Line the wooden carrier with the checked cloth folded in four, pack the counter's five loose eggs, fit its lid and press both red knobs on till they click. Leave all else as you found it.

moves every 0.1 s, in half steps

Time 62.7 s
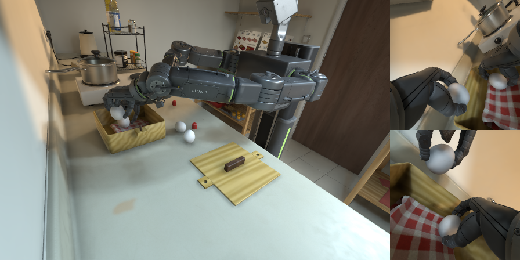C531 R440587410461591490411459478049t513507605i520569606m505570606r491535548l482535543e488537494 L445568385465593506591536477039t513488604i520435605m505436605r491464547l482465542e556540380

R516434530508486484500t500494500r501498504l501498505 L492498526488480484500
R523444540510478478500r500500505l500500503 L494498520492486488500
R527452548512474472500r500500504l500500502e499462566
R529456552514472470500l500500501
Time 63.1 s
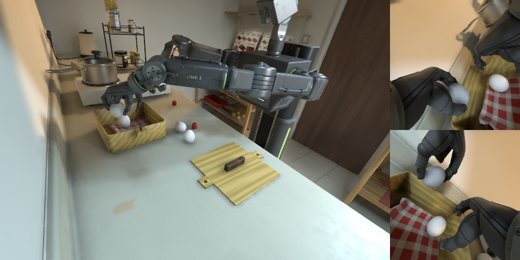C531 R443578416472596491410471467063t513501605i520577606m505577606r492534553l482534547e488531503 L444568389472596497595527485039t513488604i520435605m505436605r491464547l482465542e552536387

R529454552514472470500r500500502l500500501
R531456550514472470500l500500501
R529458546514474472500l500500501
R527466540512476474500
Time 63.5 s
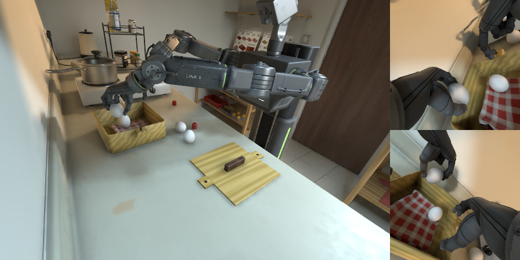C531 R448571425490599496413489451064t513501605i520577606m505578606r492534555l481533548e488527513 L444568389473596497595527485039t513488604i520435605m505436605r491464547l482465542e552537387

R520472530510482480500l501500501
R514480522506488486500 L504498502500498500500
R510488512504492492500
hold
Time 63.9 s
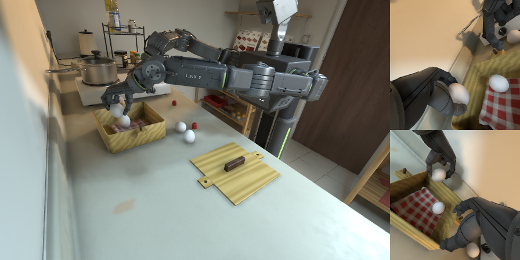C531 R451567429500600499417499444064t513501605i520577606m505578606r492534555l482533549e489526517 L443568389473596497595526485039t513488604i520435605m505436605r491464547l482465542e552536387

Rl500499501 L506498500
hold
hold
hold
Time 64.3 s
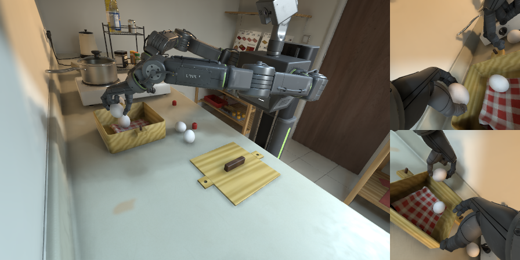C531 R451567429500600500418500443064t513501605i520577606m505578606r492534555l482532550e489526517 L443568389473596497595526486039t513488604i520435605m505436605r491464547l482465542e552536387

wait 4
L516502508
L530510516
L544528523
R504498498 L552546527e537478453
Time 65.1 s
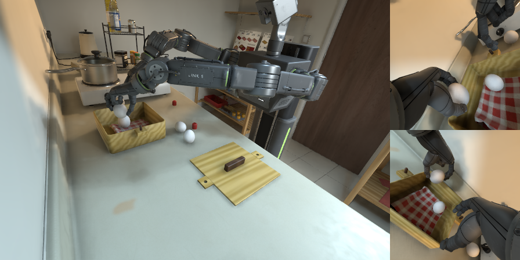C531 R451567429500600500418500443064t513501605i520577606m505578606r492534555l482532550e489526517 L446570391473596496595527486039t513488604i520435605m505436605r491464547l482465542e555535382

L544568523e526492468
L532580516e512512480
L518580508500502500500e500530490
L508568504
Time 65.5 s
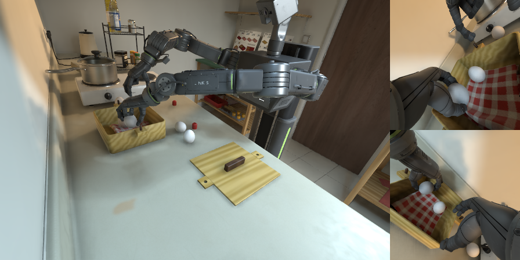C531 R451567429500600500418500443064t513501605i520577606m505578606r492534555l482532550e488526517 L452582394472596497595527486039t513488604i520435605m505436605r491464547l482465542e559534377

L506552502
L504536502500500500500
hold
L504508500
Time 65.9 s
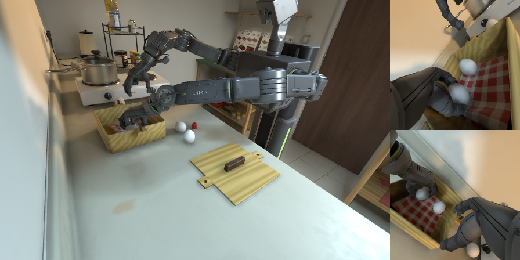C531 R451567429500600500418500443064t513501605i520577606m505578606r492534555l482532550e489526517 L452590394472596497595527485039t513488604i520435605m505436605r491464547l482465542e558538377

hold
Lt501480496i499511498m500510498
hold
hold
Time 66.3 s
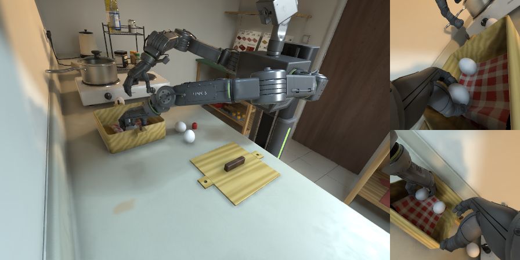C531 R451567429500600500418500443064t513501605i520577606m505578606r492534555l482532550e489526517 L452590394472596497595527485039t513488604i520435605m505436605r491464547l482465542e558538377

hold
L504500502i499510498
R504498500 L504502502t500487499i499505500m500504499r500500501l500500501
R516500492 Lt500500501i500495500m500494500r500502505l501501503
R532504482 L504498500t500509500i500488500m500488500r500501506l501502506
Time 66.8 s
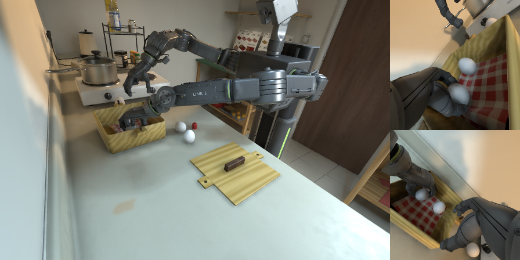C531 R452567429500600500418500443064t513501605i520577606m505578606r492534555l482532550e489526517 L452591394472596497595527485041t513488605i520434606m505435605r491464548l482465543e558538377

R553508465 L504482500t500511500i500488500m500487500r500502507l500501504
R573510451e503488458 L506460500500502500500
R591514439e505484444 L508432496500504500500m500497500l500500501
R601516432 L512410490500506500500r500500501l500500501
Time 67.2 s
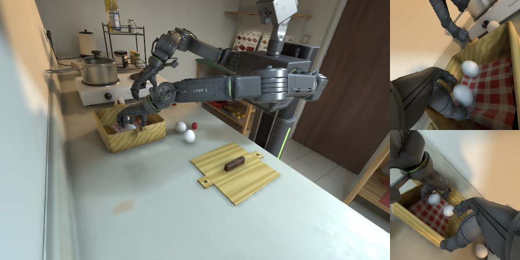C531 R462569422500600500418500443064t513501605i520577606m505578606r492534555l482532550e489524511 L452586394473596497595527484063t513498605i520422606m505422605r491466555l482466548e559536377

R607518428 L522398472500508500500i500501500
R609518428e519478420 L533398454500510500500l500500501
R609516426e529468414 L549416427500514500500t500499500
R609516426e535468409 L561438407500516500500
